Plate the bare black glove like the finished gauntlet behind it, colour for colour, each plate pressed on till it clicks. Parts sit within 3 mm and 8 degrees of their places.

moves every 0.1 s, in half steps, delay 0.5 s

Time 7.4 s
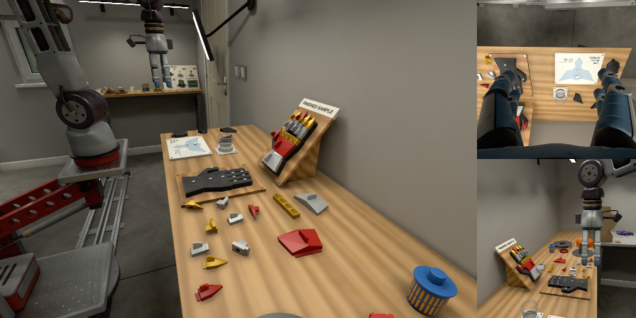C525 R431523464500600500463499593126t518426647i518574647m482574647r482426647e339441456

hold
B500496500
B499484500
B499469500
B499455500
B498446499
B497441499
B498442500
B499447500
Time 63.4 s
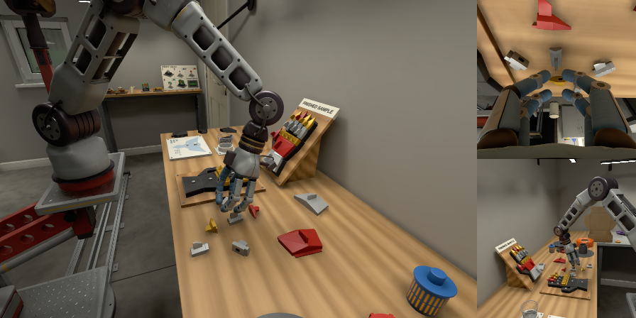C525 R495587369466593484542500409017t518484646i518516646m482517647r482484646e445469397

Rt500504500i500495500m500495500r500504500
Rt500504500i500495500m500495500r500504500
R500500500t500504500i500495500m500495500r500504500
Rt500504500i500495500m500495500r500504500
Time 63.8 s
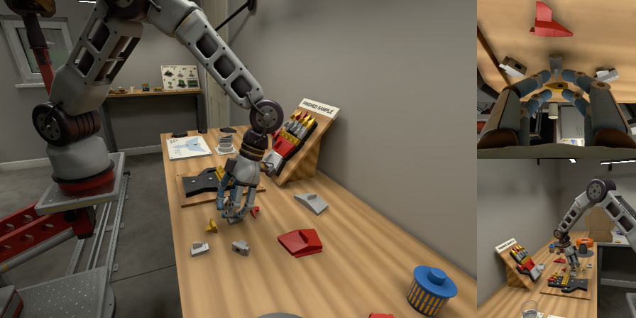C525 R495591369466593484542500409014t518485646i518515647m482515647r482485646e447471397

Rt500499500i500500499m500495500r500504500
Rr500504501
R500498500t500506497i500490496m500492496r500507497
R500480500t500520491i500473486m500475485r500524486
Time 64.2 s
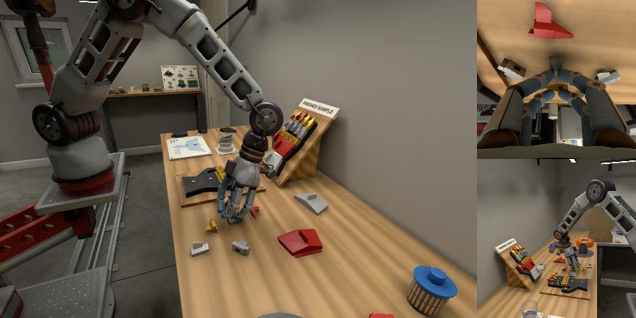C525 R495592369466593484542500409004t518490647i518510647m482509647r482490646e448471396

R500456502t500529483i500460473m500462471r500537472
R499440514500502500500t500532479i500458467m500459466r500540468
R498438530500504500500t500529482i500460471m500462470r500537472
R500452554500506500500t501523487i500468480m500469479r500529481
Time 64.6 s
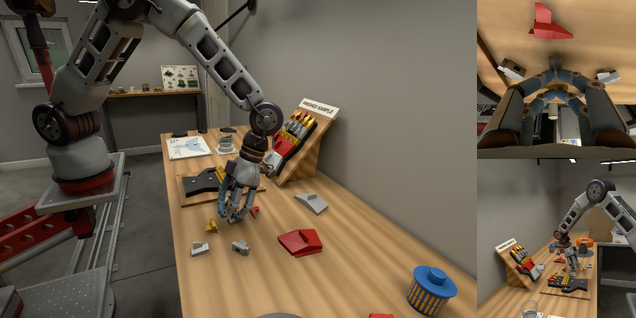C525 R495591369466593484542500409003t518490646i518509646m482506647r482493647e447471396

R500470578500506500500t501516492i500476487m500477487r500521488
R499488600500508500500t500514493i500479489m500480489r500519490
R498496608500508500500
R499502600500506500500
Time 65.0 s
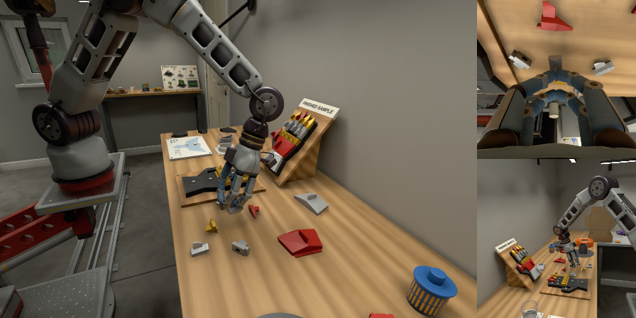C525 R495580372466593484541500409000t518492646i518506646m482504645r482495645e442466399

R498502586500506500500
R497504564
R497506542
R500506522
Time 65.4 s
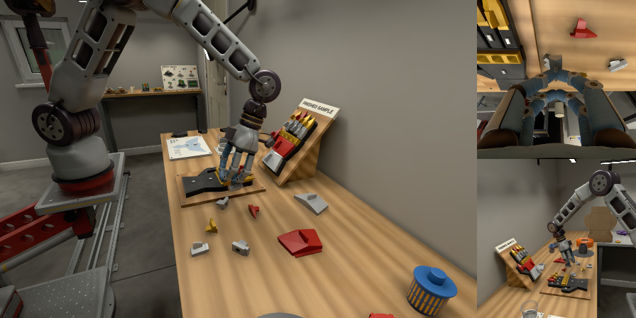C525 R495576392465593486536499407000t518492646i518507646m482504646r482494646e440463408

R499504510
hold
R500500500500502500500
hold
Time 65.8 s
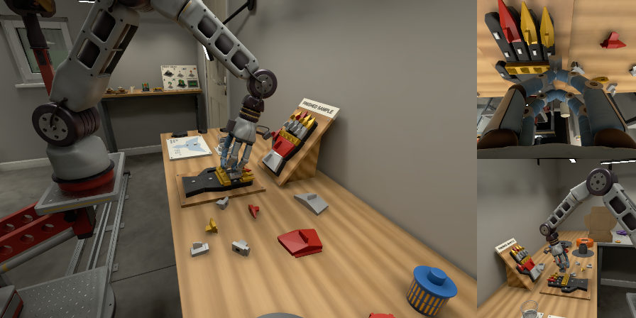C525 R494577406465593486534499406000t518492646i518507646m482504646r482494646e440463415

hold
hold
R500512500502504500500
R502522500504506500500
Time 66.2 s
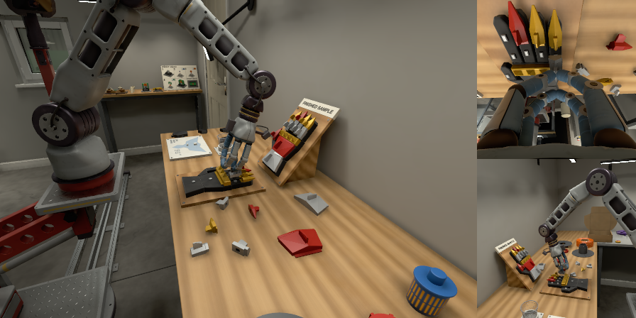C525 R494578407465593487533499406000t518492646i518507646m482504646r482494646e441463416

R502522500504506502500
R500514500502502500500
R500512500t500516492i500476487m500478487r500521488
R498510500t500520489i500472483m500473483r500526484
R498514500t500523487i500468479m500470479r500530480
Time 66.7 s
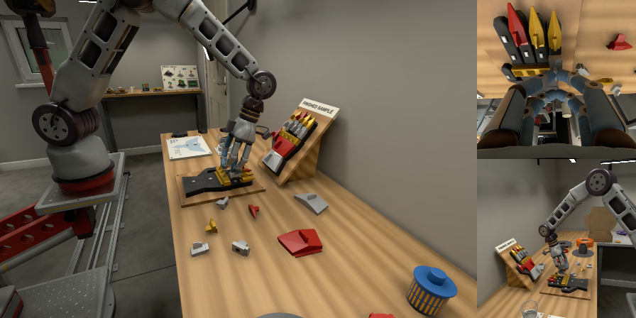C525 R494579407465593488531500405000t518492646i518507646m482504646r482494646e442464415

R496516500t500525485i500464476m500466476r500533477
R496518498t501528483i500461472m500463472r500536473
R492516499t501530480i500458467m500460467r500539469
R492516499
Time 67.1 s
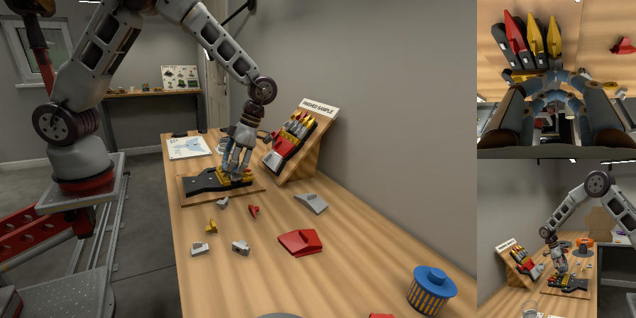C525 R495582408465593490530501405000t518492646i518507646m482504646r482494646e443465415

Rt500530480i500458468
hold
hold
R492502497
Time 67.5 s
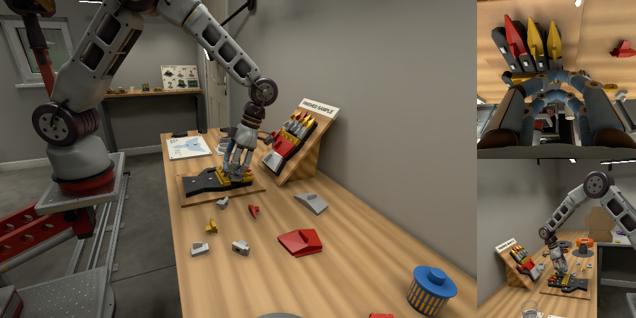C525 R496583408465593490530501405000t518492646i518507646m482504645r482494645e444465415

R494488498
R496470498
R496470498t500528482i500461471m500463471r500536473
R498480498t500522487i500468479m500469479r500530480
